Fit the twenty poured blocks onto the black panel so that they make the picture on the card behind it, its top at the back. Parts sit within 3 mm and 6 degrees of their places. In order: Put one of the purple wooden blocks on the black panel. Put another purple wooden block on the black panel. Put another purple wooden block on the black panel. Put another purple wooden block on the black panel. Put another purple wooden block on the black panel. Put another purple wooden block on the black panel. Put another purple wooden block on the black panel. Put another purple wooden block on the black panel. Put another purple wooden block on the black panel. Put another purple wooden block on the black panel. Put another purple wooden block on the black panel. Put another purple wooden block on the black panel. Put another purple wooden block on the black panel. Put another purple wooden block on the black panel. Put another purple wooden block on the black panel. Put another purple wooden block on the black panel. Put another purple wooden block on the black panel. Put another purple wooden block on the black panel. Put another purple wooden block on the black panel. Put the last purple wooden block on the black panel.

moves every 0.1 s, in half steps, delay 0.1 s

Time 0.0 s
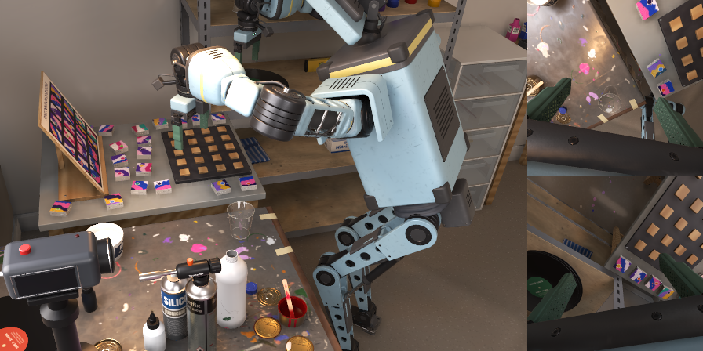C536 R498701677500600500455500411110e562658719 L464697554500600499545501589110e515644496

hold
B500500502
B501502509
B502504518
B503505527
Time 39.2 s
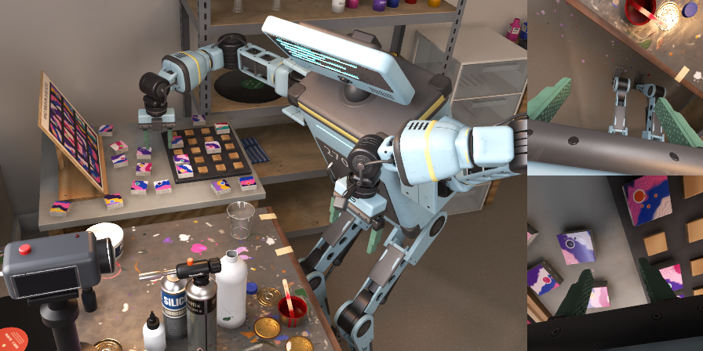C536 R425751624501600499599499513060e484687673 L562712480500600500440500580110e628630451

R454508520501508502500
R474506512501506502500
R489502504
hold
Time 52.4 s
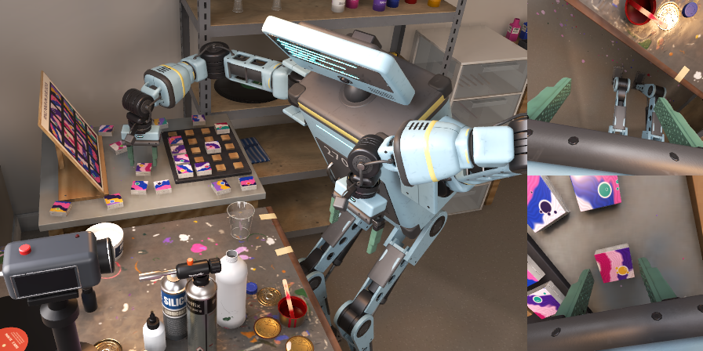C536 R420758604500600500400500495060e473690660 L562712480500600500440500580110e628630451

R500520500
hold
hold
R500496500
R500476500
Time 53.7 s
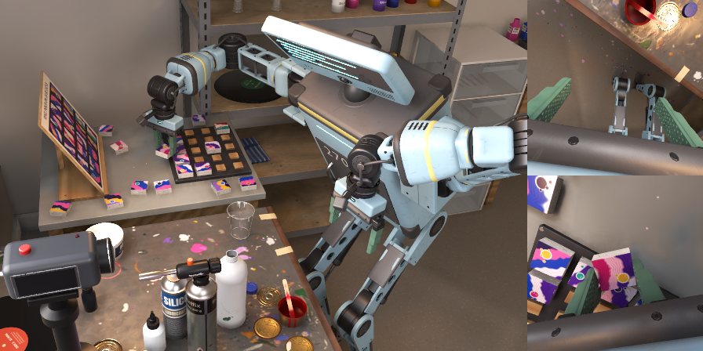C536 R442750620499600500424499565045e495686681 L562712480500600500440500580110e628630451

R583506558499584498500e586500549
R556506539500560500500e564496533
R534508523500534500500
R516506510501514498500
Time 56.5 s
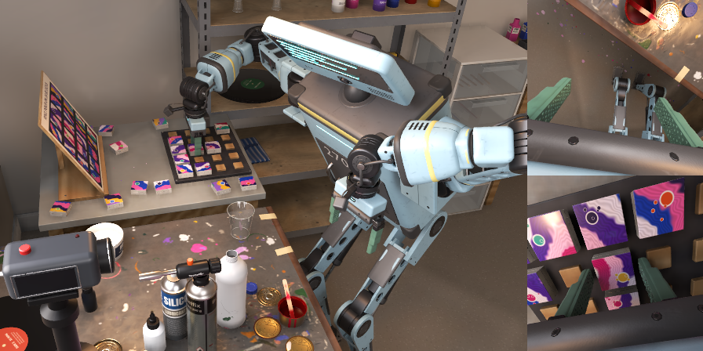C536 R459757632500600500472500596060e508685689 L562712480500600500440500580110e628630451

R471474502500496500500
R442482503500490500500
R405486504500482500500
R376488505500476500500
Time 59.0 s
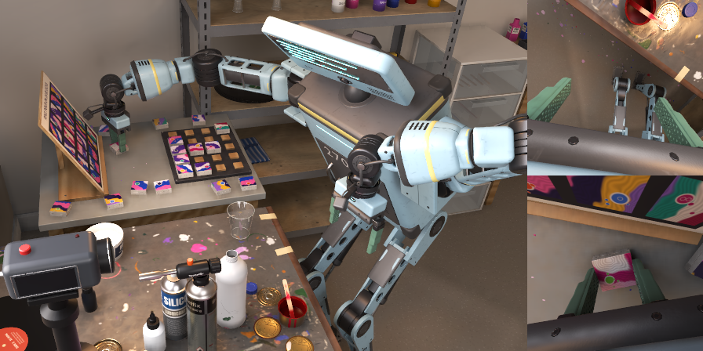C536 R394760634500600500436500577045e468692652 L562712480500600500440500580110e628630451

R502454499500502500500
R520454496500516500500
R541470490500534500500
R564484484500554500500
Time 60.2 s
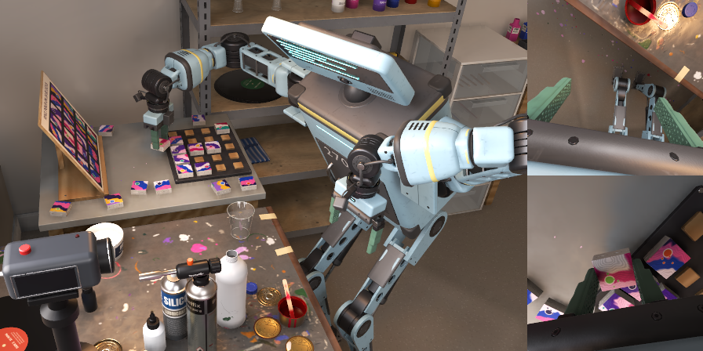C536 R436750624499600501550500587045e492686679 L562712480500600500440500580110e628630451

R601504473498584499500e537502526
R593506476499580498500e531500520
R580508482499568498500e522498512
R552506486500544500500e516500510
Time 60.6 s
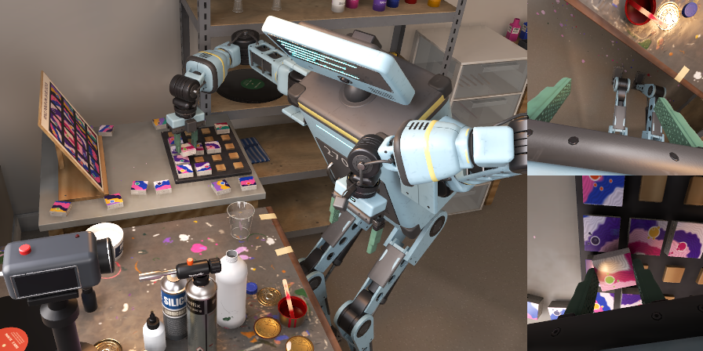C536 R455750619500600500587500549045e498686683 L562712480500600500440500580110e628630451

R529504491500524500500
R511502496499510498500
hold
hold
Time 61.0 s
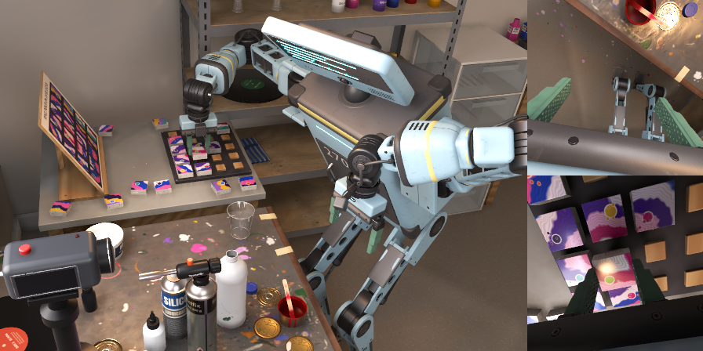C536 R463751617500600500596500528045e500686685 L562712480500600500440500580110e628630451

R501504502
R502508506
R501512504
R501514502
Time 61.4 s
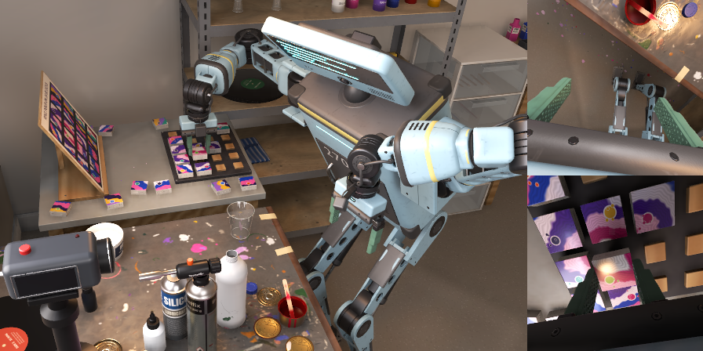C536 R463752618500600500596500528045e500686685 L562712480500600500440500580110e628630451

R500516500
R500516500
R500516500
R500516500
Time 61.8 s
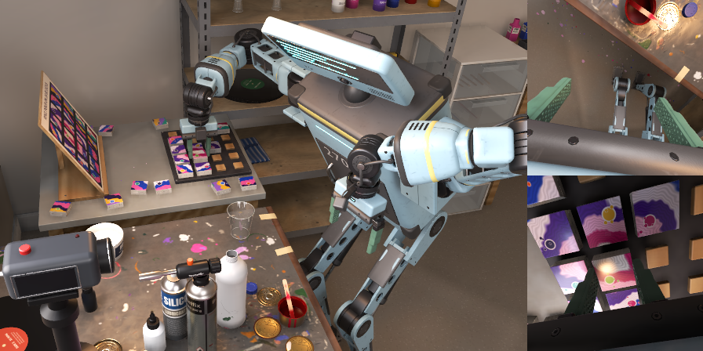C536 R463755618500600500596500529045e500686685 L562712480500600500440500580110e628630451

R500510500
R500504500
hold
hold
R500500500
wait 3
R500500500500500500510
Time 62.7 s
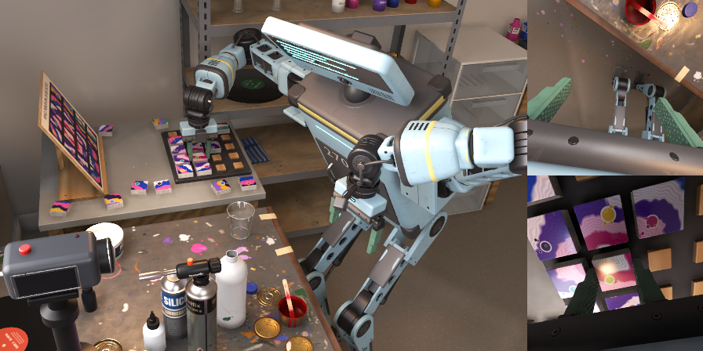C536 R463757618500600500596500529045e499686684 L562712480500600500440500580110e628630451

R500500500500500500503
R500498500
R496490499
R498482501
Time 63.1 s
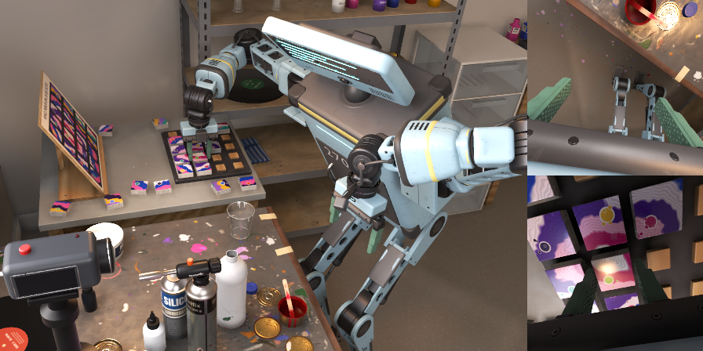C536 R463757618500600500596500529048e500686684 L562712480500600500440500580110e628630451

R500472500
R495468504500496500500
R479470513499480498500
R457472524501462496509
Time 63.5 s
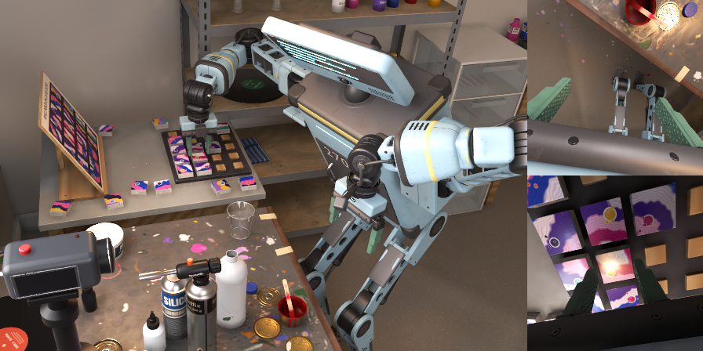C536 R462752618500600500596500530048e500686685 L562712480500600500440500580110e628630451

R434470537500442494500
R419470544500426492500
R414476547500420492500
R413480550502418493500
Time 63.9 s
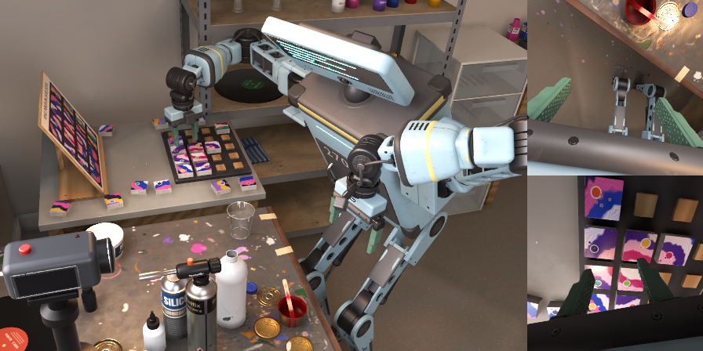C536 R449745625505600501576496565057e498685683 L562712480500600500440500580110e628630451

R417486549505420494500
R422492545505426494500
R437496534503442495500
R461498522504464499500
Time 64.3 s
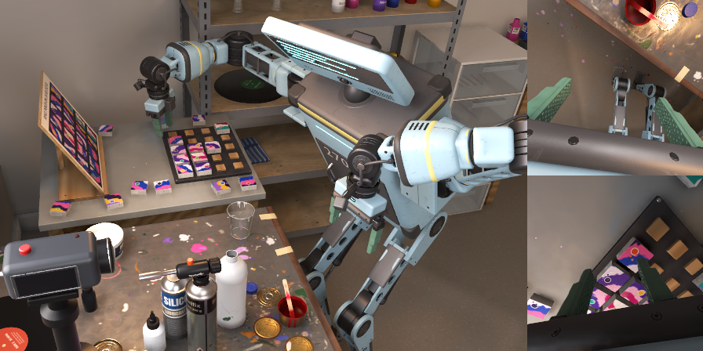C536 R431742635508600505528492596057e490686678 L562712480500600500440500580110e628630451

R481500512502482501500
hold
R498500501500498500500
hold
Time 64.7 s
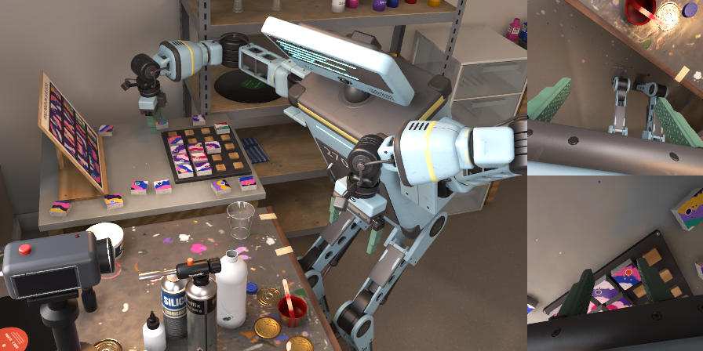C536 R426742638508599508511491599057e487686676 L562712480500600500440500580110e628630451

hold
B500500505
B501500516
B501501532
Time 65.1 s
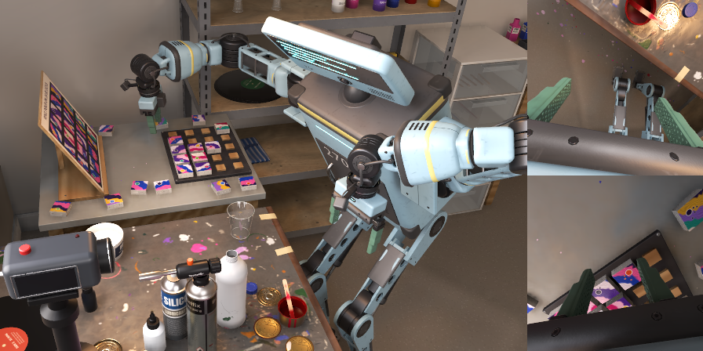C536 R425742637508599508510491599057e485686673 L563712480500600500439500580110e630630451

B502502547
R501500498 B502502559
B502502567
B502502570
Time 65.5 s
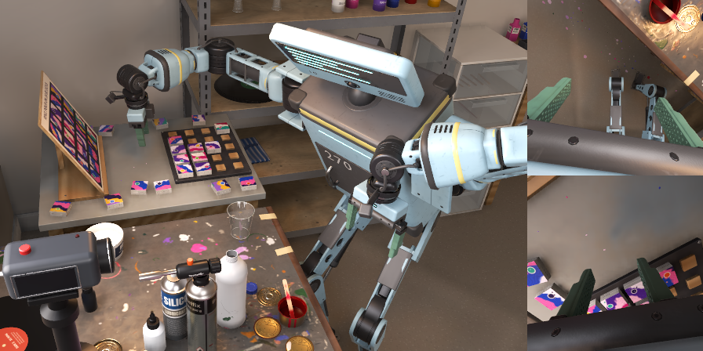C536 R417742609507599509495491599057e469686653 L577712475500600500428500570110e650630458

B502502569
B502501564
B502501555
B502501542
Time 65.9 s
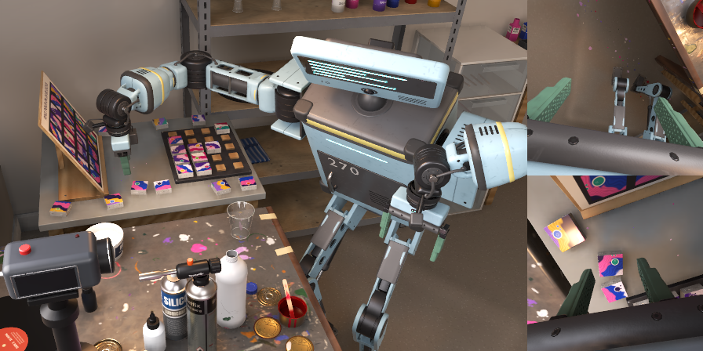C536 R413742576505599510477491597057e458686632 L594712473499600500417499556110e667630467

B501501527
B500500511
hold
hold
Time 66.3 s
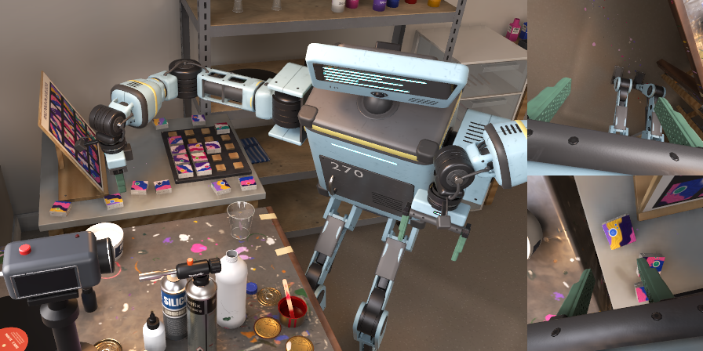C536 R413742559504599511468491594057e453686619 L603712472499600500412499548110e676630473

hold
hold
hold
hold
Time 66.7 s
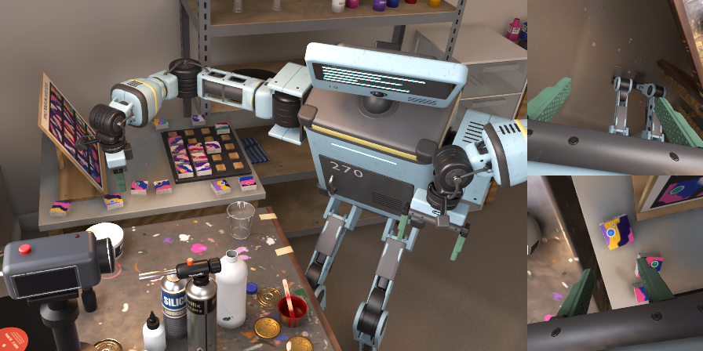C536 R413742560504599510469491595057e454686620 L603712473500600500412500548110e675630473

R494494502500484500500
R486488502498464501500
R476482503498438501500
R468480504498418501500
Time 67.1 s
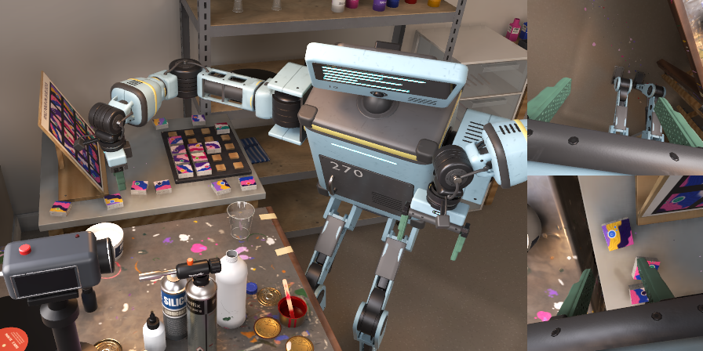C536 R412741560502599510457492590057e453686619 L603712473500600500412500548110e675630473

R466482504498406499500
R466488504498404499500
R463492503498406499500
R458498500500414500500
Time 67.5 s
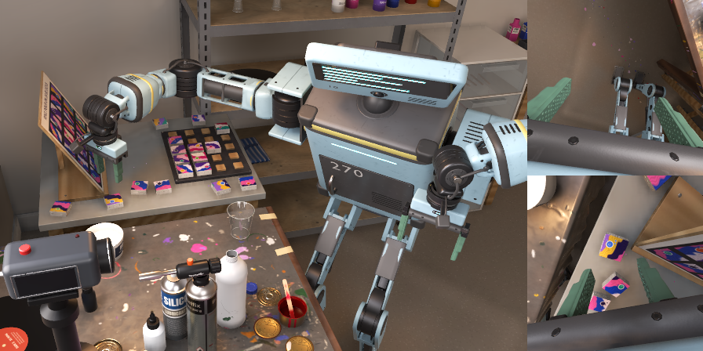C536 R405737561497600508411494545057e453686619 L603712473500600500412500548110e675630473

R446518489509446508500
R432542475515478516500
R419554466515496514500
R411552469510500512500e474518408
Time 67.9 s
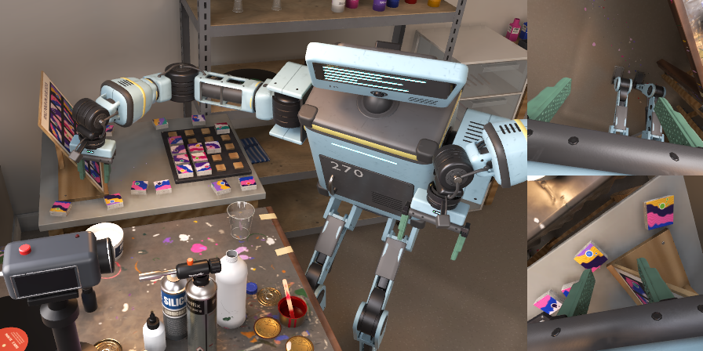C536 R393741559488599510401488504057e450688612 L603712473500600500412500548110e675630473

R418544477e481516412
R426534483501500504500e487514410
R443528486
R463518488
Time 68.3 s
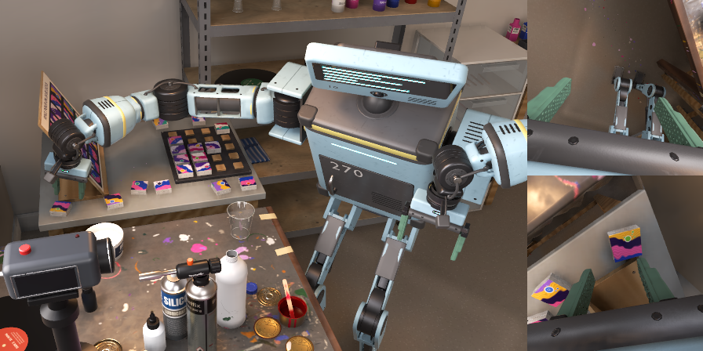C536 R374751553484598514401483503057e446692587 L603712473500600500412500548110e675630473

R482510495
hold
R498500501
hold
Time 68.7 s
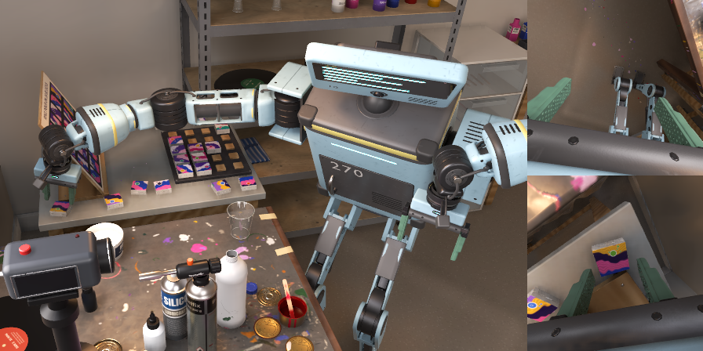C536 R370753552483598514402483503057e446693583 L603712473500600500412500548110e675630473

hold
R499510498
R499526498
R501536498
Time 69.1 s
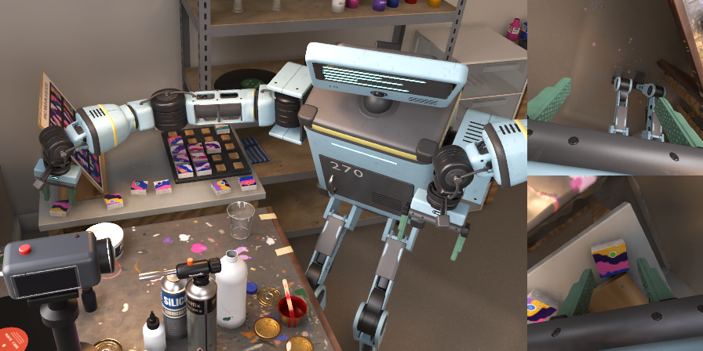C536 R370754552483598514402483503057e446693583 L603712473500600500412500548110e675630473

R500536500500500500476
R500524500
R500510500
hold
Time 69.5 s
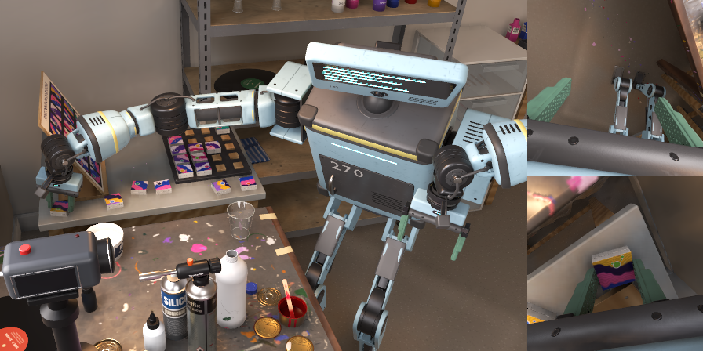C536 R370760552483598514402483503046e446696582 L603712473500600500412500548110e675630473

hold
R500490500
R500466500
R511430503
R531404507
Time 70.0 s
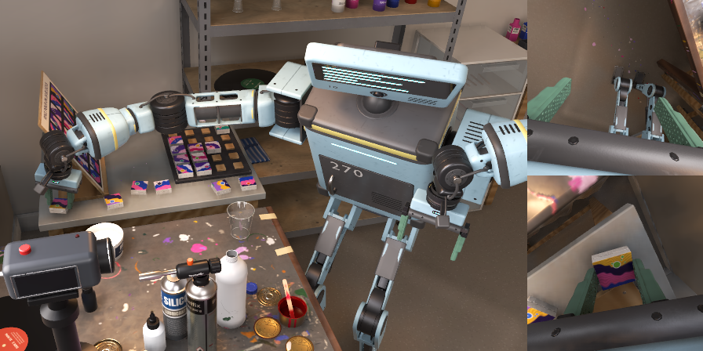C536 R371755551483598514402483503046e446695583 L603712473500600500412500548110e675630473

R552418513
R570460518
R582490521
R585488526493502490500
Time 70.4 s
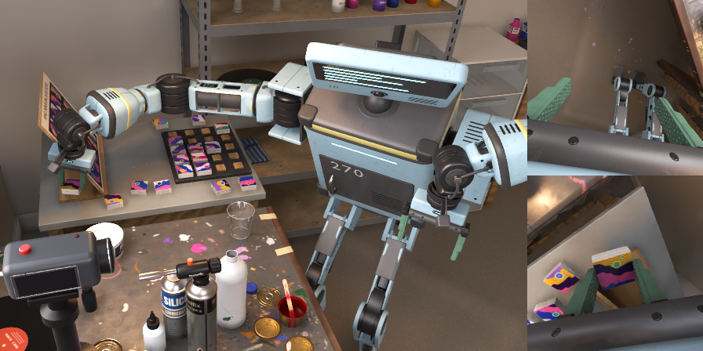C536 R383742555483597515402482503046e447689599 L603712473500600500412500548110e675630473

R583474531486504483500
R573474540487524485500
R561482548491548490500
R548496554499572496500
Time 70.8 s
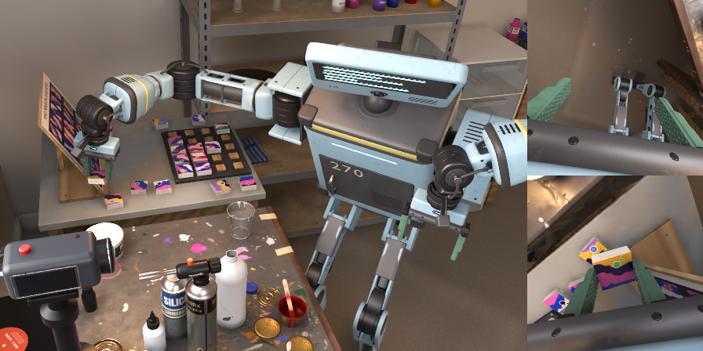C536 R399737562492599508402491516046e452686616 L603712473500600500412500548110e675630473

R537508560506590500500
R534516563511600503500
R534518563511600503500e516500533
R530516556510590499500e514506525
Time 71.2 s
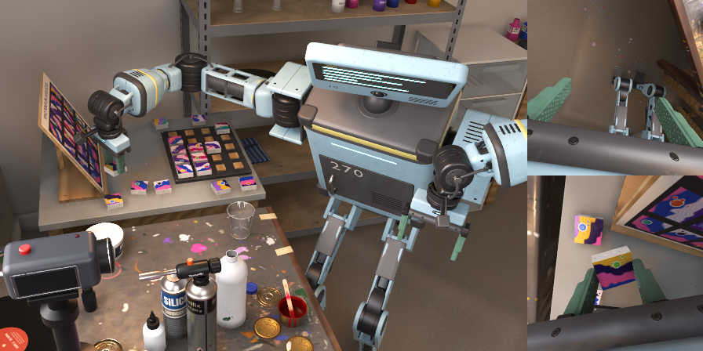C536 R408739575499599516433488573046e457685626 L603712473500600500412500548110e675630473

R525514547508578498500
R518512532506556498500
R510508520504532499500
R504502507502514499500
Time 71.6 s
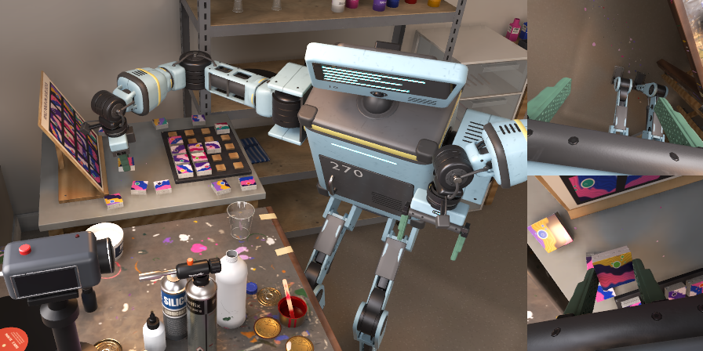C536 R412742584509598519476483596046e460685631 L603712473500600500412500548110e675630473

R501500502
hold
hold
B497499496
B486495485
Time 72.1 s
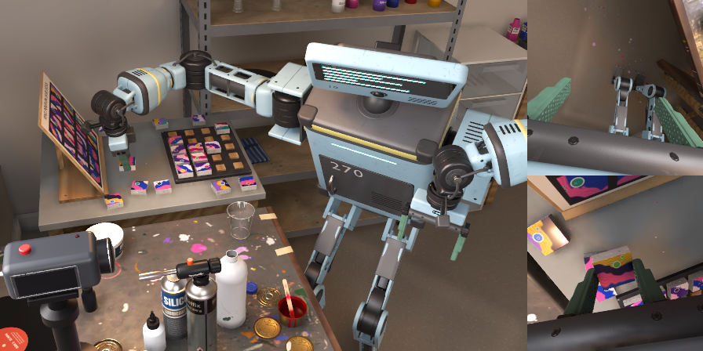C536 R413742585510598520480483596046e460685631 L603712473500600500412500548110e675630473

B471491471
B461488461
B462488462
B473491472
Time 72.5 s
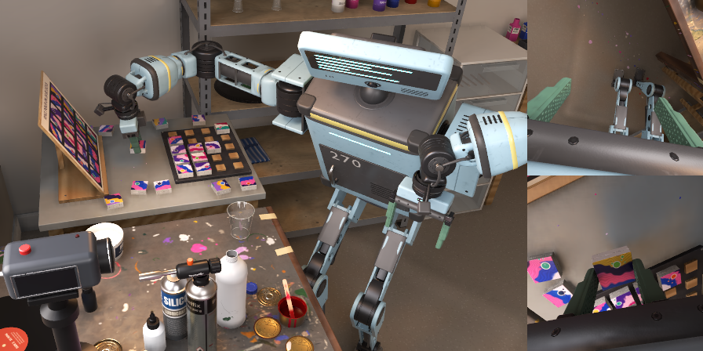C536 R417742615512598518488483598046e467685651 L597712485500600500417500556110e670630478

B489496488
hold
hold
hold
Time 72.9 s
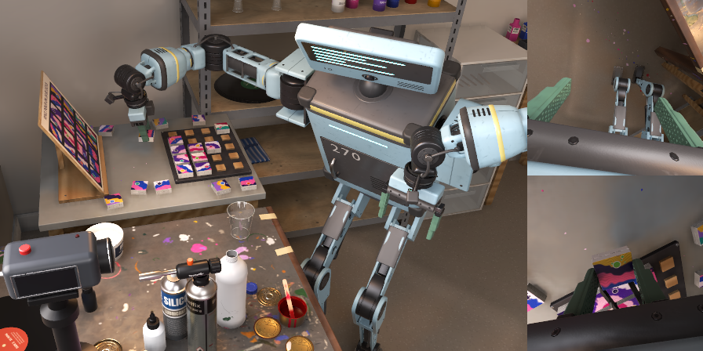C536 R420742625512598518492483598046e473685665 L595712490500600500419500559110e666630482

hold
hold
hold
R502500501500502500500
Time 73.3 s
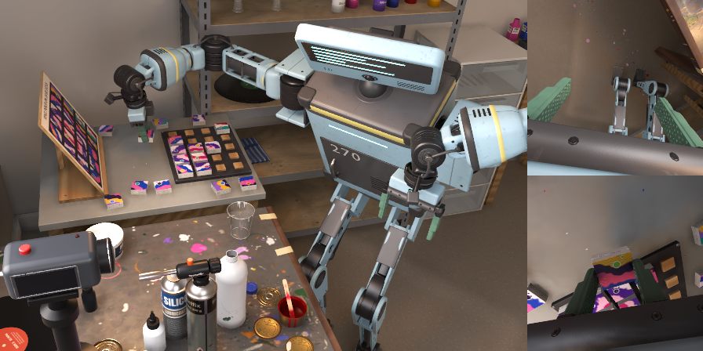C536 R420742625512598518492483598046e473685665 L595712490500600500419500559110e666630481

R517498509500514500500
R537496520500530500500
R567498534500552500500
R591504545500572500500
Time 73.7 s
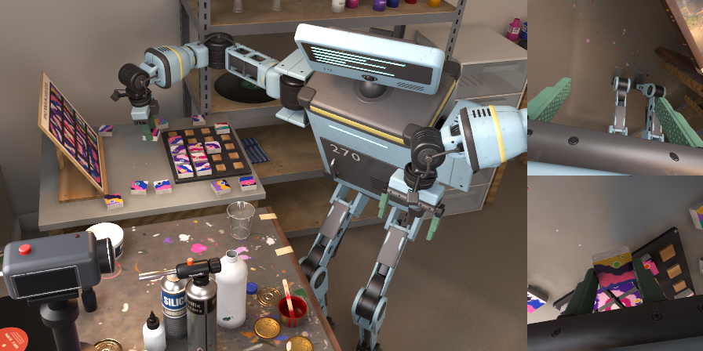C536 R428742629516598515514483598046e479683671 L595712490500600500419500559110e666630482

R604512552500582500500e593492572
R606520553498584499500e600496566
R606526551498584499500e608494559
R603528550499582498500e616490552
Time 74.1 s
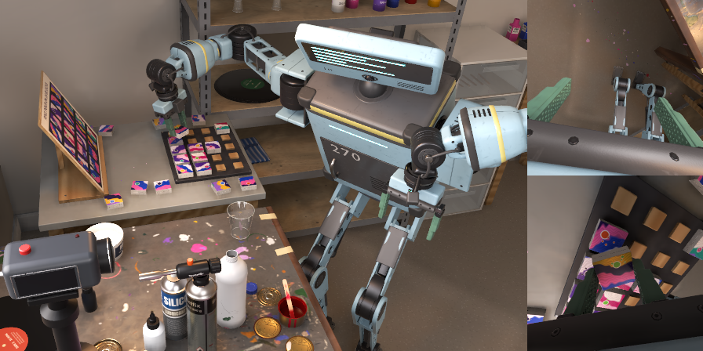C536 R447745639521598504562483577046e494682682 L595712490500600500419500559110e666630481

R593526545500572500500e610496539
R579524539500562500500e599498528
R554520525499542498500e568500517
R529512514499524498500
